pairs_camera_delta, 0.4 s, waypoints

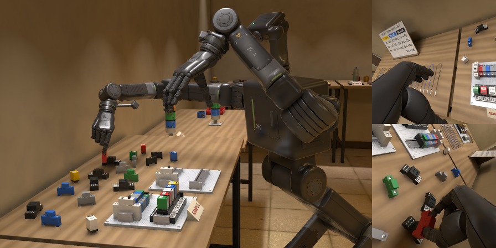R -302 94 1528, -17 97 18, 11 20 -97, 10, tips 15 28 124, 15 61 126, 7 44 66, -9 40 59, -21 40 53. L 8 -48 1046, 3 98 20, 92 -10 39, 96, tips 15 12 123, 21 -106 124, 4 -106 125, -13 -107 122, -28 -104 102. Base. Camera 502, -3 -98 -20

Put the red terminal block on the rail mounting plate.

R: position x=+100 y=+3 z=-41 rotation rx=-1.1 ry=-30.7 rz=-7.0 grip=-10 thumb thumb_x=+1 thumb_y=+15 thumb_z=-4 index index_x=+2 index_y=-14 index_z=-4 middle middle_x=+0 middle_y=+1 middle_z=-3 ring ring_x=-1 ring_y=+0 ring_z=-1 little little_x=+0 little_y=+1 little_z=-1 | L: position x=+0 y=+1 z=+0 rotation rx=-0.1 ry=+0.0 rz=-0.1 | base forward=+0 left=+0 turn_left=+0.0
